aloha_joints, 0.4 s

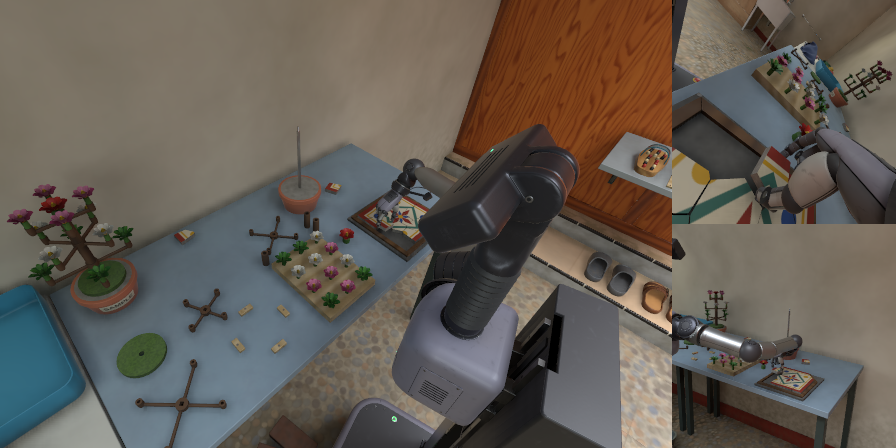R joints 146 104 36 76 -65 -86 -87, 350 -479 52, -1 1 -100, 45 89 0, 29, tips 14 10 105, 13 66 105, 5 38 53, -8 36 47. Torso joints 727. Base. Camera 98 372 867, 33 -64 -69, -86 -50 5
[2.552, 1.820, 0.628, 1.324, -1.134, -1.509, -1.515, 0.36, 0.014, 0.010, 0.105, 0.013, 0.066, 0.105, 0.005, 0.038, 0.053, -0.008, 0.036, 0.047, 0.727, 0.000, 0.000, 0.000]

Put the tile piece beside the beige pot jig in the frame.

[2.567, 1.693, 0.453, 1.250, -1.001, -1.485, -1.526, 0.16, 0.015, 0.026, 0.103, 0.014, 0.051, 0.103, 0.005, 0.038, 0.053, -0.008, 0.036, 0.047, 0.727, 0.000, 0.000, 0.000]
